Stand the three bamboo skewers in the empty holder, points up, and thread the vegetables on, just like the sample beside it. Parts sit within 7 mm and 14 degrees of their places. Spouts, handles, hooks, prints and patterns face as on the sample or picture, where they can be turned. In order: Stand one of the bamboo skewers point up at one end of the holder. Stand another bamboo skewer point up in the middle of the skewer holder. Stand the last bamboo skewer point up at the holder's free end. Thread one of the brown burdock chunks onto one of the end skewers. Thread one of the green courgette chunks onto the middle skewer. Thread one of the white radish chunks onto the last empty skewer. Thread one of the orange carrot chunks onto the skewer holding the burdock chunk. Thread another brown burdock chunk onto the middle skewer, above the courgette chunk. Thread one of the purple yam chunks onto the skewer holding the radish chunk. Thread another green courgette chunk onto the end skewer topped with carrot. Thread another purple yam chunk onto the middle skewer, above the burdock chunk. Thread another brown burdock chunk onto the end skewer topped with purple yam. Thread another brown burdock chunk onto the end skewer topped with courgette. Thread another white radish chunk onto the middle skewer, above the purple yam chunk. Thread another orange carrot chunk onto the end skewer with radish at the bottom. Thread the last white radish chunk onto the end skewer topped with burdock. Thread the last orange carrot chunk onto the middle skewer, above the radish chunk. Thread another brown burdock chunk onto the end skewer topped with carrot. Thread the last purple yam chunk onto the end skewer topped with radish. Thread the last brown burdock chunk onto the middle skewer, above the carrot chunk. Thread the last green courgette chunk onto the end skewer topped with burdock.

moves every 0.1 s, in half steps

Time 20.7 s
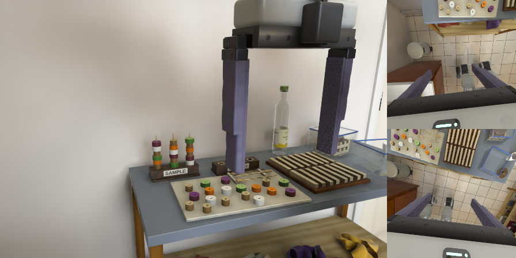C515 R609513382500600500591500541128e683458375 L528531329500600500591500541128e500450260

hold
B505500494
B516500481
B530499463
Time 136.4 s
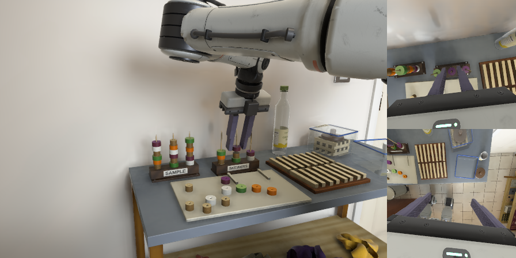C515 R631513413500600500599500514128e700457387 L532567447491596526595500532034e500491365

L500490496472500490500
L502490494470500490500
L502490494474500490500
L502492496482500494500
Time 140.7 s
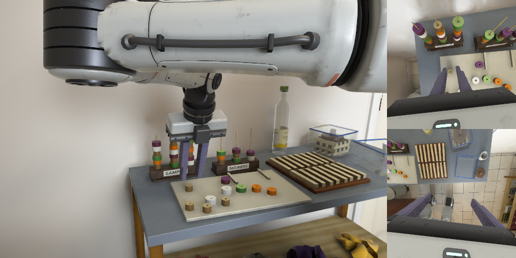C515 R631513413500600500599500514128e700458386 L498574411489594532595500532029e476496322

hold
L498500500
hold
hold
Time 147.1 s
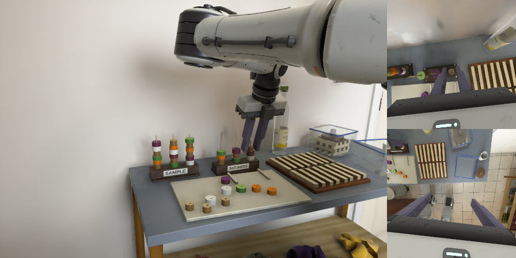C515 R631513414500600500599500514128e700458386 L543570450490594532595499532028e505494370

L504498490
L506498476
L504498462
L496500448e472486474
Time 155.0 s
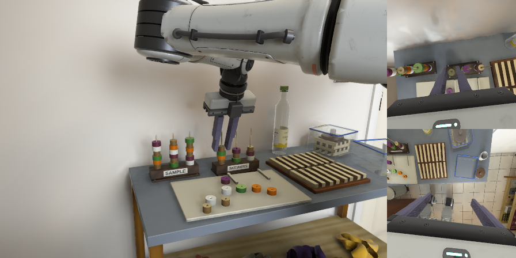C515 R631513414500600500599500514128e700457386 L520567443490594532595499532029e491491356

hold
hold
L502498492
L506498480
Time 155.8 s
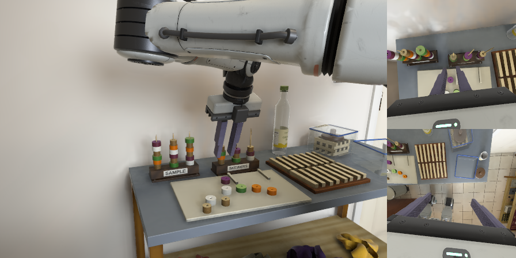C515 R631513414500600500599500514128e700457386 L520567429489594532594499535029e486492349

L474518412500484500500e468502436
L472520410498484500500
L472518410498484500500
L472518410498484500500
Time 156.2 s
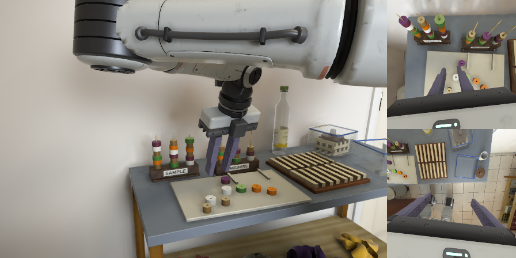C515 R631513414500600500599500514128e700457386 L514571410485594531588499547035e479493333

L474518418498484500500
L478516432498486500500
L484510454498490500500
L490506472
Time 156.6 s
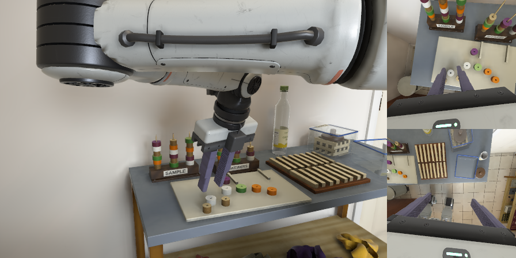C515 R631513413500600500599500514128e700457386 L510574397482594529584499554035e476496320

L496504486
hold
hold
L500500500500498500500
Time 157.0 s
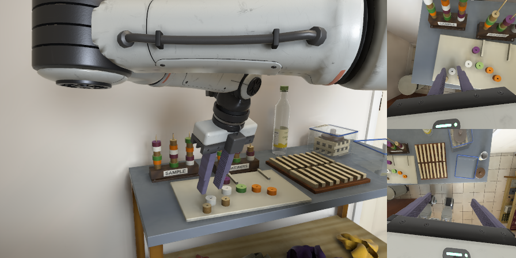C515 R631513414500600500599500514128e700457386 L509574396482594528584500554035e475496319

hold
hold
L500508500
L500518500500500502500
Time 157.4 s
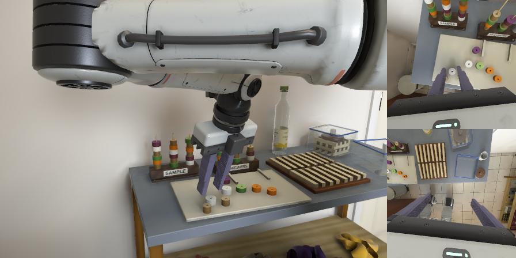C515 R631513414500600500599500514128e700457386 L509575395482594528583500555035e476496319

L500526502
L502530502
L502526500
L500518500
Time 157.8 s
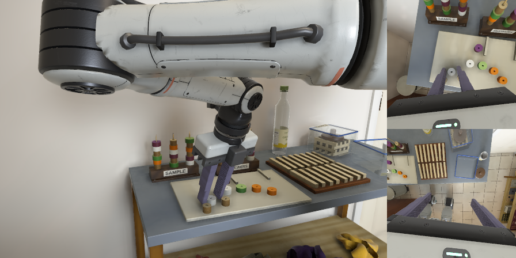C515 R631513414500600500599500514128e700457386 L510581396481594528583500555035e476497321

hold
L500502500
hold
L500500500500500500484
hold
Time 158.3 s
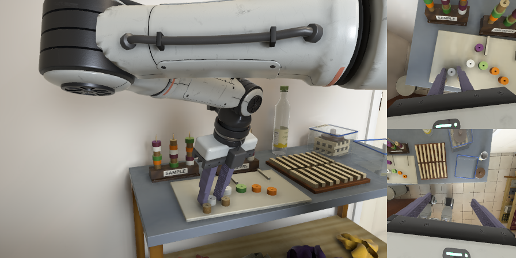C515 R631513414500600500599500514128e700457386 L510582396481594528583500555033e476498321

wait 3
L500500500500500500494
hold
hold
L500488500500500500490
L500474502
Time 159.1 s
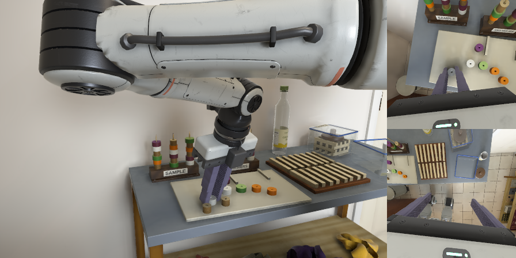C515 R631513414500600500599500514128e700457386 L510581396481594528583500555022e476497321

L504464514500502500500
Re498500500 L512460528500504500500e504484522
L522452554500508500500e508478546
L530446574500512500500e516476566
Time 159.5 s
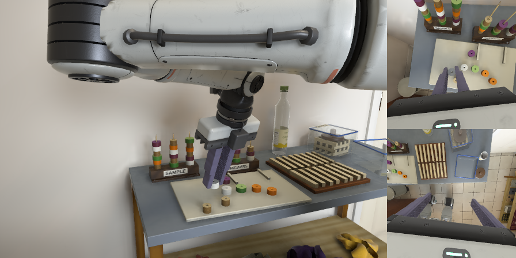C515 R631513413500600500599500514128e700457386 L512572402482594529585500552022e477494326

L534446584500514500500e522474574
L536446588502514500500
L536444588502514500500
L536444588500514500500
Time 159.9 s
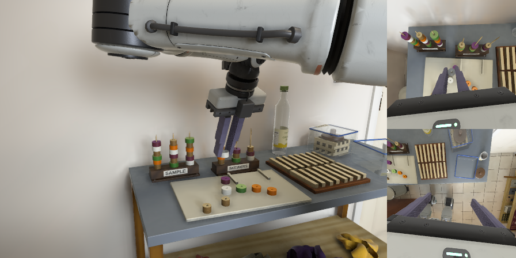C515 R631513414500600500599500514128e700457386 L520560421485594531590500543022e483489342

L536444588502514500500
L536446588502512500500
L534452584502512500500e546476560
L530462576502510500500e546478554
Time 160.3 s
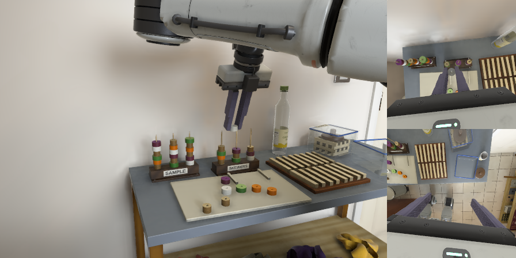C515 R631513414500600500599500514128e700457386 L528548439488594532594500534022e493484357

L522476556502506500500
L514490534
L506498516
L500500506
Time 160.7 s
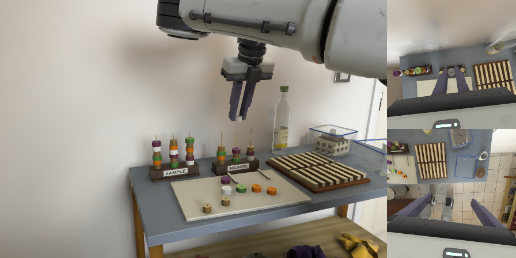C515 R631513414500600500599500514128e700457386 L532545448489594532595500532022e498482363

hold
hold
L500512498
L500526498
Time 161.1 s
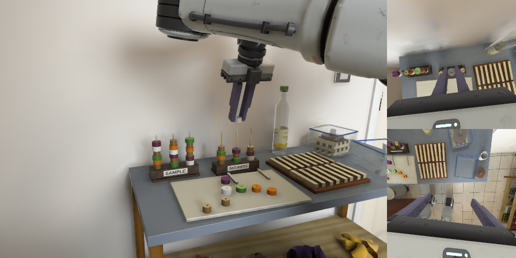C515 R631513413500600500599500514128e700457386 L532547448489594533595500532022e498483363

L500534500
L500536500
L498542498
L498552496
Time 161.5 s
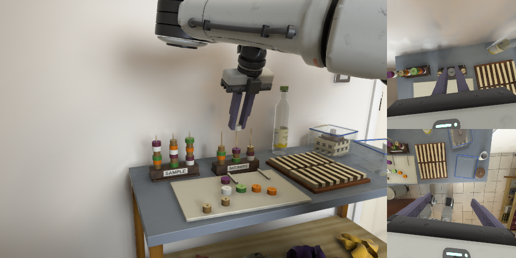C515 R631513413500600500599500514128e700457386 L532552448489593535595499532022e498486363

L498574490e498524502
L496596486492500500500e500528504
L494608484488500500500
L494604482484500500500
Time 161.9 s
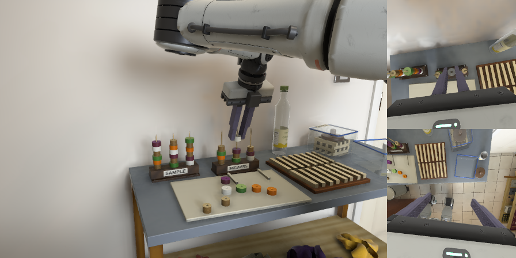C515 R631513413500600500599500514128e700457386 L532561448489593535595499532022e497489363

L494592482484500500500
L494582482486500500500
L494568484
hold
